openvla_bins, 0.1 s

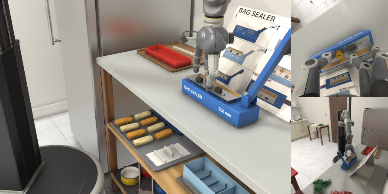R 207 -60 1096, 1 89 46, 2 -46 89, 22, tips 0 -24 176, 30 95 176, 0 21 178, -30 95 176. Base. Camera 547, -1 -89 -46

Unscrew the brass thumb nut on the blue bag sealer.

128 127 128 128 128 128 14 128 124 129 128 128 128 128 134 130 128 128 128 128 128 128
